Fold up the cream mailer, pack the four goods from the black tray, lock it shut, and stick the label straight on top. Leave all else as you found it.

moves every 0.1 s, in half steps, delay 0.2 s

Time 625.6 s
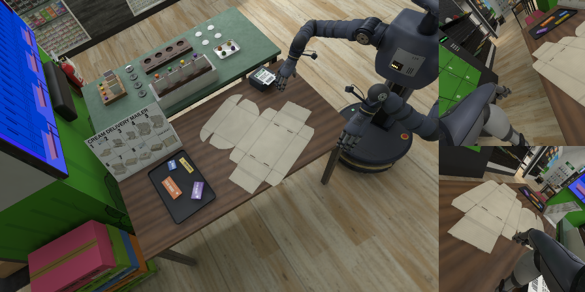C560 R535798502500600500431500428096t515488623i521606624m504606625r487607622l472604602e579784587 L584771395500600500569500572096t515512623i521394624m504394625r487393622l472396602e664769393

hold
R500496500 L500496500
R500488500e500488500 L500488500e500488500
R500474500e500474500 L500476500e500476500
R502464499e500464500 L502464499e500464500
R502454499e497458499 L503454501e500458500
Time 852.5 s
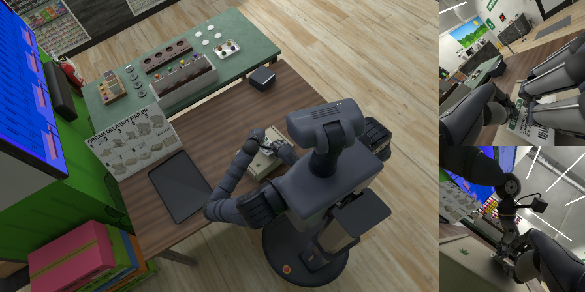C560 R505796399450561561461421548021t515528624i521564626m504565625r488565621l473567609e616788382 L494804416505598517475518405000t513439616i520454622m504455621r488449622l472447609e436779323

R504500495 L508514489e500502496
R510500488
R515498481 L503514494
R517496480
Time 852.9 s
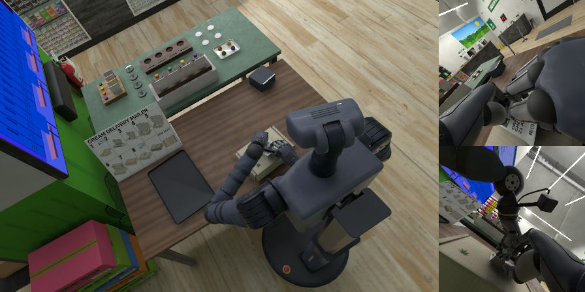C560 R505796398450562561461421548021t515528624i521564626m504565625r488566621l473567609e616788381 L496804413504598518476519405000t513439616i520454622m504455621r488449622l472447609e437780322

R516496483
R513496486
hold
R502498499
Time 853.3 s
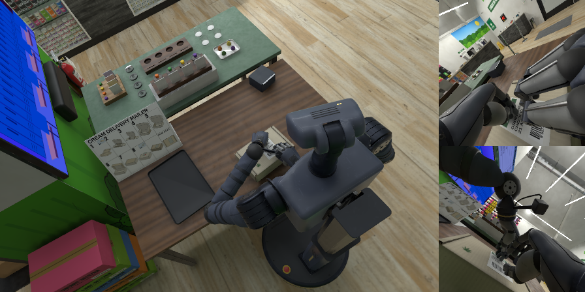C560 R509796394450561561461421548021t515528624i521564626m504565625r488566621l473567609e620787379 L496804413504598518476518405000t513439616i520454622m504455621r488449622l472447609e437780322

hold
hold
R512494510i500501500m500501500l500501500 L506504495
R526488520500502500500t500498500i500503500m500503500r500502500l500503500 L513496491498502501500
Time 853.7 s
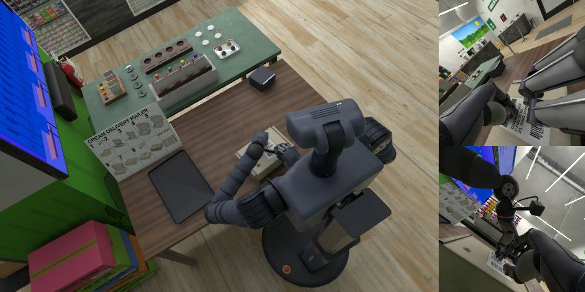C560 R509795393450561561461421548021t515528624i521564626m504565625r488566621l473567609e620787379 L496804413504598518476518405000t513439616i520454622m504455621r488449622l472447609e437780322

R537482532499502498500 L531494490
R544478540496500497500t500496500i500505500m500504500r500505500l500504500 L542498489
R542478550494492492500t500496500m500503500l500503500e551444559 L532508492
R534482561491484487500t500496500i500504500m500504500r500504500l500504500 L515516494
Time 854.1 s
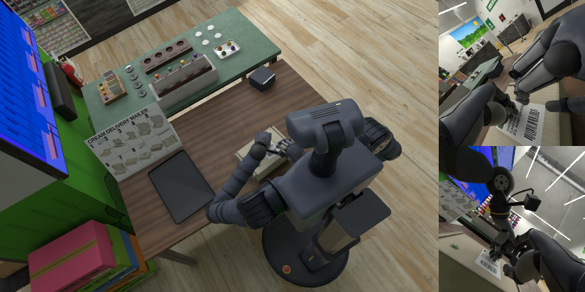C560 R515792399451562561461422549026t515526624i521567626m504567625r488567621l473570609e625783381 L501803411504598517475518405000t513439616i520454622m504455621r488449622l472447609e438781323

R512484582489478483500t500495500i500504500m500505500r500504500l500505500 L501504497
R494486596488474481500i500504500r500504500 L494496489
R506486589488474481500t500494500i500505500m500505500r500505500l500505500 L479494473
R527486572486474482500t500496500 L469498458
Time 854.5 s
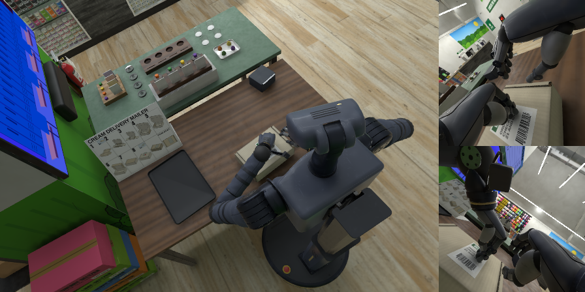C560 R520789416451573547444432547038t515520624i521573626m504574625r488574622l473576609e636764402 L503804409504598517476518405000t513439616i520454622m504455621r488449622l472447609e441783322

R536486547486472482500t500494500i500506500m500506500r500506500l500506500 L477508465
R538486530486472482500t500497500i500503500m500503500r500503500l500503500 L492514484
R535490531486474482500t500494500i500506500m500506500r500506500l500505500 L503504496
R528492540486476482500t500496500i500503500m500503500r500503500 L513496500
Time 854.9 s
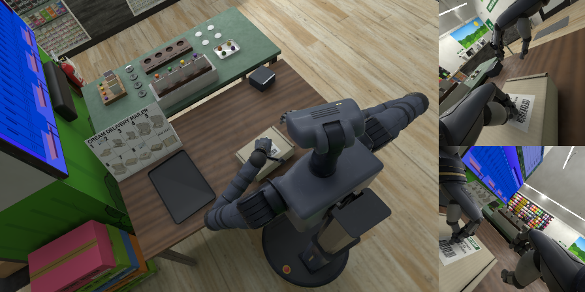C560 R527786427454584529426445540050t515515624i521579626m504579625r488580622l473582609e645739411 L499804403504598518476519405000t513439616i520454622m504455621r488449622l472447609e437781315

R519492540488480486500t500495500i500505500m500505500r500505500l500505500 L539494502
R512490532493484490500 L559498505
R507492517495492496500 L547508503
Rr500501500 L521514500
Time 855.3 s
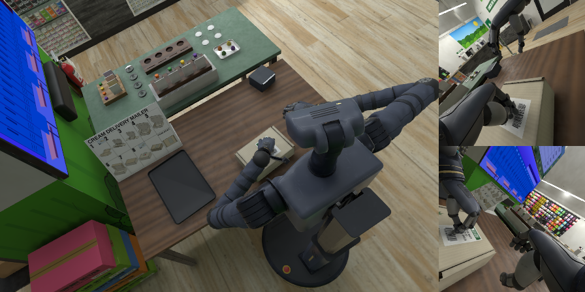C560 R531784435460590515415457531060t514509624i521584626m504585625r488585622l472588609e647726413 L506804404504598517475517405000t513439616i520454622m504455621r488449622l472447609e442784319

R500502500 L501504497
L493496490
L474494477
R500500500 L461496469
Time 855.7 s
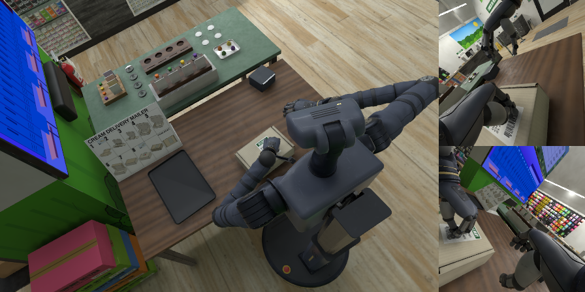C560 R532784435460590514415457531062t515509624i521585626m504585625r487586622l473588609e647726413 L508804403504598517475518405000t513439616i520454622m504455621r488449622l472447609e444785319

L468508474
L486516487e484490482
L496514497e491494496
L497514499e496498497
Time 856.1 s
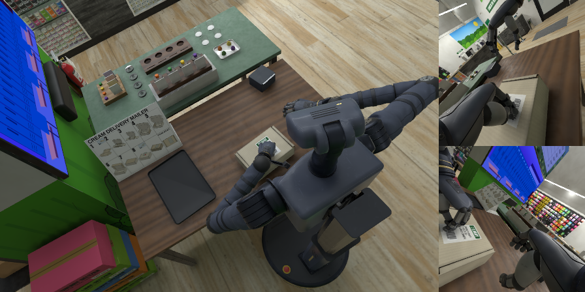C560 R532784435460590514415457531062t515509624i521585626m504585625r487586622l473588609e647726413 L502804398505598518476519405000t513439616i520454622m504455621r488449622l472447609e438782312

Le501502497
hold
L496510497
L495498498
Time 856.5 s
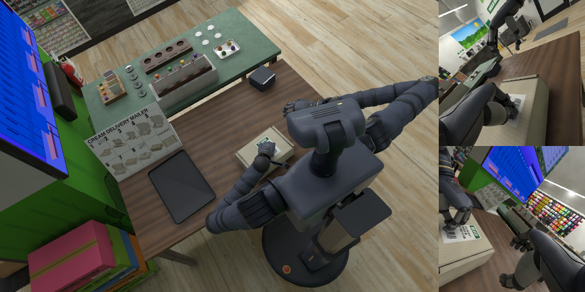C560 R532784435460590514415457531062t515509624i521585626m504585625r487586622l473588609e647726413 L502804398505598518476519405000t513439616i520454622m504455621r488449622l472447609e438782312

L490482498t505493496i499508497m501501500
L472456503
L452442507t505492495i500509496
L436448507502496499500t504500500i500504498m500497502r500497500l500497500
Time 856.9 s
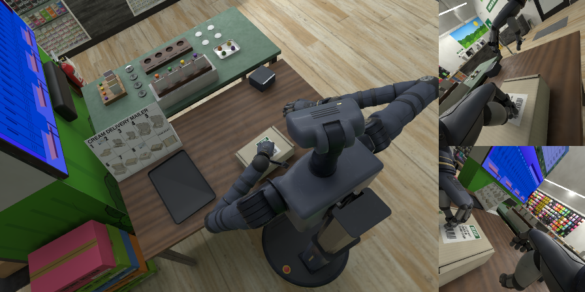C560 R532784436460590514415457531062t515509624i521585626m504585625r487586622l473588609e647726413 L501801398504598517476517405000t513439616i520453623m504456621r488449622l472447609e437782313

L425460503504494498500t502513505i500497501m500493503r500496500l500496500
L420470502506492499500t501529508i499483503m500483504r500491499l500488500
L415478502509490500500t501523508i500491502m500491503r500496500l500496500
L416482499508490498500t502526508i501487502m499480505r500492500l500491500
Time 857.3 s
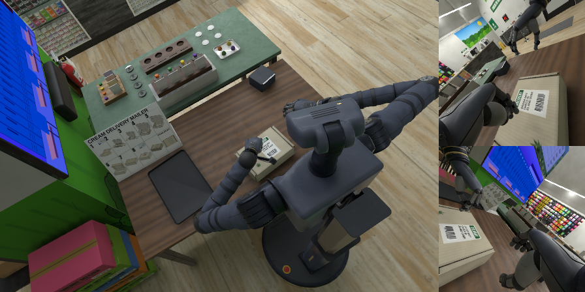C560 R532784436460590514415457531062t515509624i521585626m504585625r487586622l473588609e647726413 L486791399504598519479520404000t514440616i522453623m504455621r488446622l472444609e427774311

L416482499508490498500t501526509i500488504m499486506r500497500l500499500
L417482501509488500500t501531509i500482503m499481505r500491500l501492500
L419484500509488500500t501527510i501486505m499488506r500499500l500501500
L432486500506492499500t501533510i500478505m499476507r500493500l500493500
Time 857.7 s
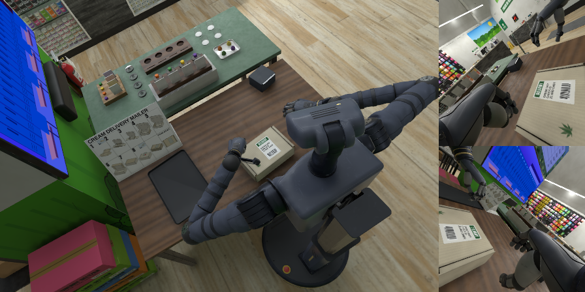C560 R532784436460590514415457531062t515509624i521585626m504585625r487586622l473588609e647726413 L467786399503597526486526404000t514441615i521453621m504454618r488438621l472436609e419764299

L450488499504494498500t500540510i501471505m499473507r500486500l500488500
L473494501t498549510i500464505m499462508r500479500l500482500
Li500464506m498464508l501487500
L500500500501500502500i500468507m498468508
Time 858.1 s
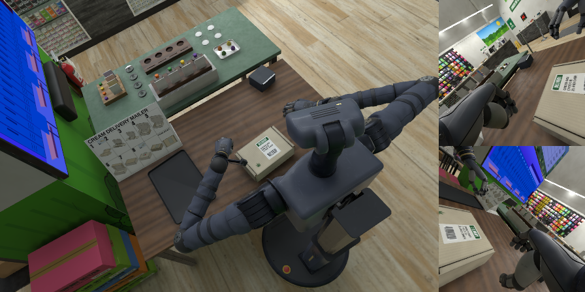C560 R532784435460590514415457531062t515509624i521585626m504585625r487586622l473588609e647726413 L454783400503595530493530405000t514440613i521452619m504452616r488426622l472425610e415755291

L500500500t502531504i499481501m501484502l500496500
Ll500497500
Lt502504500
hold
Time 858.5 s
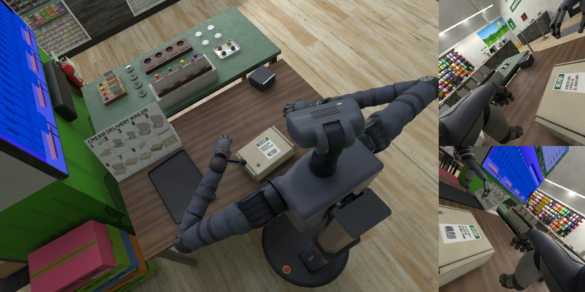C560 R532784436460590514415457531062t515509624i521585626m504585625r487586622l473588609e647726413 L453783400502595530492531405058t513490624i521417626m503416625r488414622l472413610e414754290

hold
hold
hold
hold
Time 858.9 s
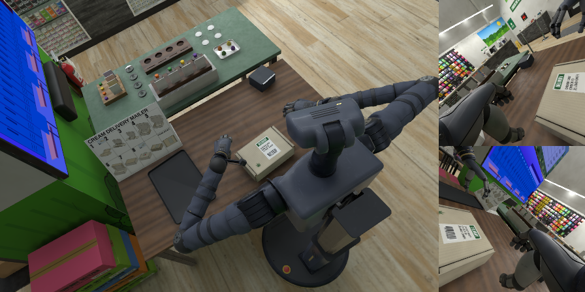C560 R532784436460590514415457531062t515509624i521585626m504585625r487586622l473588609e647726413 L453783400502595530492530405062t515492624i521415625m504414625r488414622l473412610e414754290

hold
hold
hold
hold
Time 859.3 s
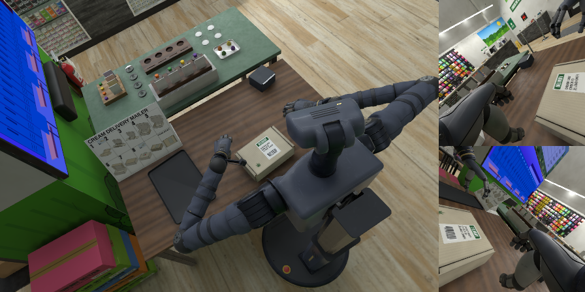C560 R532784436460590514415457531062t515509624i521585626m504585625r487586622l473588609e647726413 L453783400502595530492530405062t515492624i521415625m504414625r488414622l473412610e414754290

done
